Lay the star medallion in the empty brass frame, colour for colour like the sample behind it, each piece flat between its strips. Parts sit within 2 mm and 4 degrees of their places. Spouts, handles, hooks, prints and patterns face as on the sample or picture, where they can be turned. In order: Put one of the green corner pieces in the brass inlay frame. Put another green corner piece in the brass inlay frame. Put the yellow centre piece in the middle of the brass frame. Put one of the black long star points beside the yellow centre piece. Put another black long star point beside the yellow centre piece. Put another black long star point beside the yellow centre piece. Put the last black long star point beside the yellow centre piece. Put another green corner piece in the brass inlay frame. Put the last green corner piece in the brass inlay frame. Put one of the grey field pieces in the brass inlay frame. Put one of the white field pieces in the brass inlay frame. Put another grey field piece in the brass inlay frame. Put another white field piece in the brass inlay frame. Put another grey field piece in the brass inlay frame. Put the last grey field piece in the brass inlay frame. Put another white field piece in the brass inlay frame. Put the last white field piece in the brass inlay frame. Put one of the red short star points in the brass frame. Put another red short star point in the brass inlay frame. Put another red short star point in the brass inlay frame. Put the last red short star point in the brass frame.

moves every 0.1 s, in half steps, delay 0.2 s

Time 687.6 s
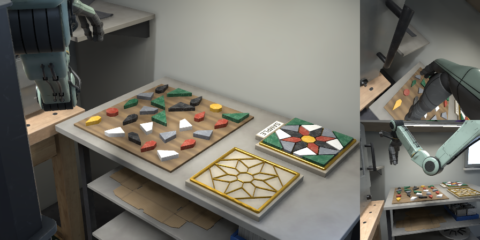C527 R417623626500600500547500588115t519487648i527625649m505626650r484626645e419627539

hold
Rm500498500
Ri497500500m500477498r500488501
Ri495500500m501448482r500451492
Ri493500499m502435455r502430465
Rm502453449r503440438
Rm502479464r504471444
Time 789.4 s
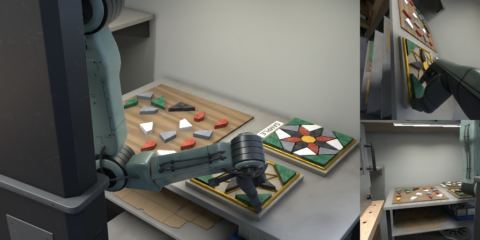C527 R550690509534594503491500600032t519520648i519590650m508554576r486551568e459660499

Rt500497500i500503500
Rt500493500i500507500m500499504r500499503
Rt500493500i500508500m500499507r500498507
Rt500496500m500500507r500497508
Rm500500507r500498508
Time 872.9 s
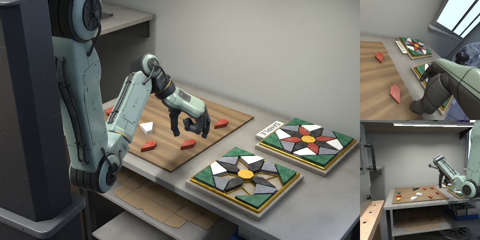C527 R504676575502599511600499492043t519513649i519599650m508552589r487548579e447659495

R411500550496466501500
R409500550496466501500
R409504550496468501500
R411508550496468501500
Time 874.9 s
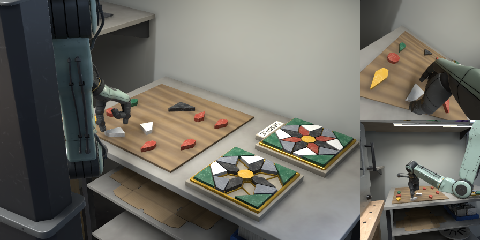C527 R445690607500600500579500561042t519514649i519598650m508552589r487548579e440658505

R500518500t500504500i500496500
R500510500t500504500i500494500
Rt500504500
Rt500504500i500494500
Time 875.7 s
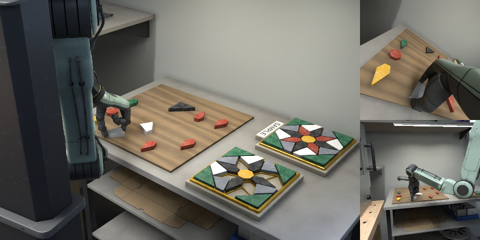C527 R444693607500600500579500561032t519520648i519590650m508552589r487548579e440658504

Rt500511499i501489499m500500496r500500496
Rm500500496r500500497
Rm500500496r500500497
R500496500m500500496r500501497
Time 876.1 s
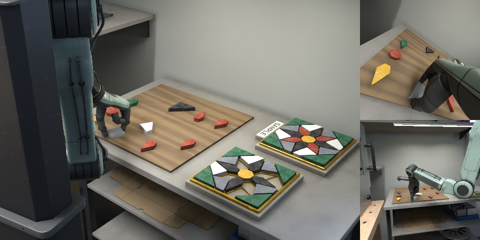C527 R444693607500600500579500561031t519520649i519589650m508552584r487548574e440658504

R500484500t501511499m500500496r500501497
R502472500
R505458497m500500497r500501497
R510448490
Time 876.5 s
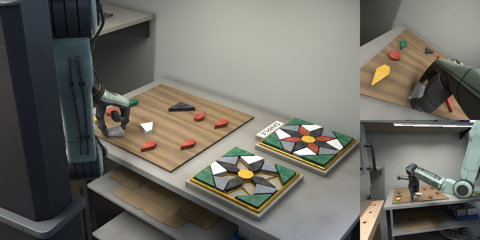C527 R445690607500600500579500561031t519520649i519589650m508553579r487549571e440658504

R527450475m500501498r500501498
R544462459r500502498
R561476444
R573486434
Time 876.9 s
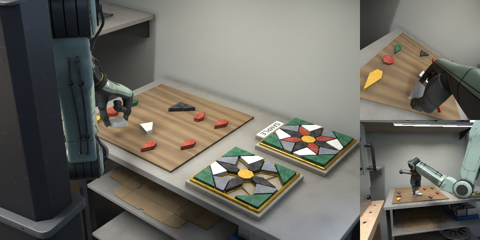C527 R450680602500600500579500561032t519521649i519589650m508553576r487551568e441658502

R578494429
R576498431
R574500431
R576500431
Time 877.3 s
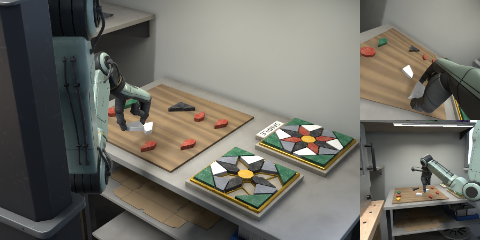C527 R469678585499600500579500561032t519521649i519589650m508553576r487552567e444660488

R576500431500498498500
R576500431
R574500432
R569500438
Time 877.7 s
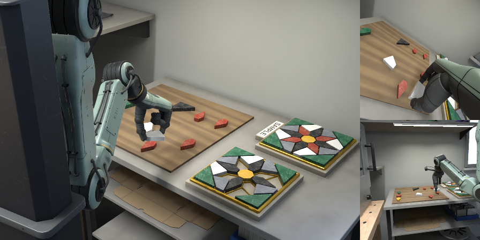C527 R486678569499600501579500562032t519521649i519589650m508553576r487552567e441660475

R566500439
R564500441
R564500443
R564500443498500500500
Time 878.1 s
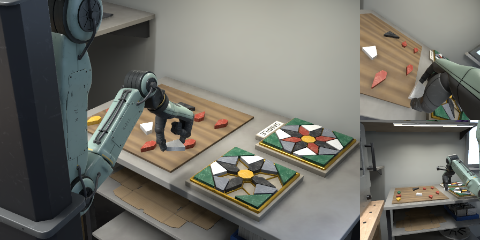C527 R499678557500600501579500562032t519521649i519589650m508553576r487552567e435659471

R564500443
R566502441
R566504439
R569508438
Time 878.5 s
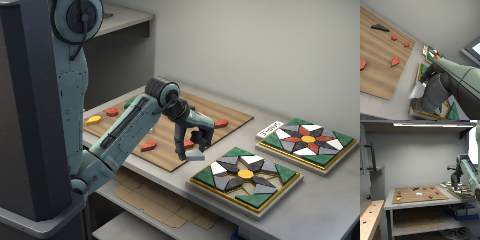C527 R515678543499600500578500562032t519521649i519589650m508553576r487552567e432659475

R571512436498500498500
R569516438
R566518439
R559520448
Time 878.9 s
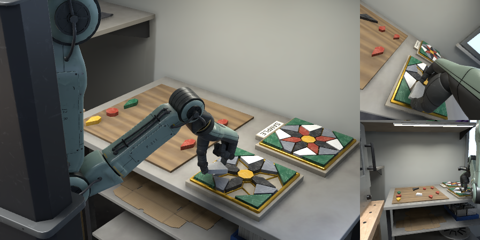C527 R529681531500600500578500562032t519521649i519589650m508553576r487552567e435660480

R547516458
R530512471
R519508483
R510506492
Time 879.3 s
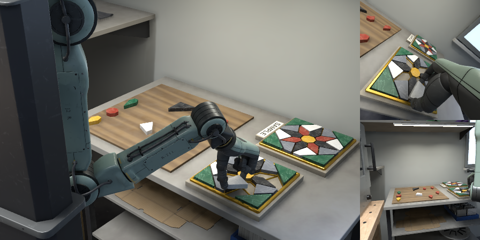C527 R539685521500600500578500562032t519521649i519589650m508553576r487552567e441660483

hold
Rt500511499i502489498m500501499
hold
hold
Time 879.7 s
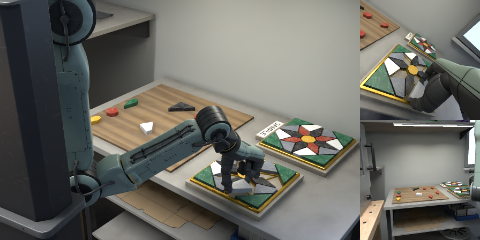C527 R541686520500600500578500562032t519521649i519589650m508554576r487552567e442660483

R500500500500498500500
R498506502
R498512502
R500514502
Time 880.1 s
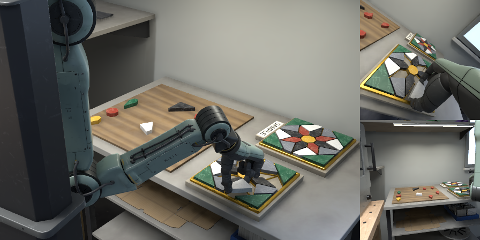C527 R541686520500600500578500563032t519520649i520589650m508554575r487552567e441660483

R500514500
R500512500
R500508500
R500504500
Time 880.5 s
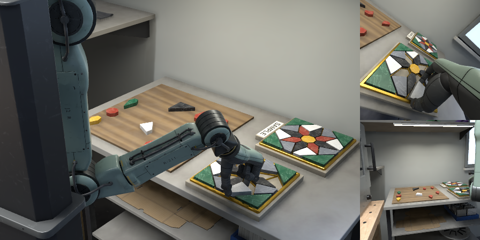C527 R541689520500600500578500563032t519520649i520589650m508554575r487552567e440660483

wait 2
Rt501508499i501492499
Rt500503500i500497500
Rt500499500i500501500
hold
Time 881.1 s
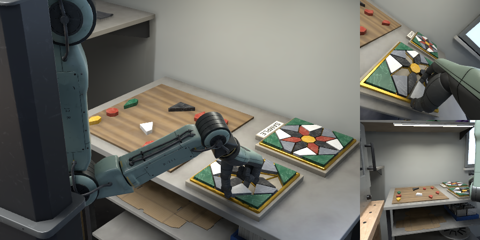C527 R541690520500600500578500563033t519520649i520589650m508554575r487552567e440660483

Rt500499500i500501500
Rt500499500
Rt500497500i500503500
Rt500494500i500507500m500499504r500498504
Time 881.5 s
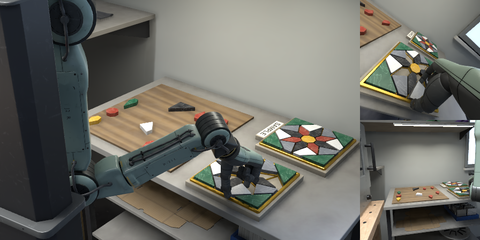C527 R541690520500600500578500563035t519518649i520591650m508554575r487552567e440660483

Ri500508500m500498508r500497507
Rm500498509r500497509
Rt501499500m500499509r500499507
Rr500500505
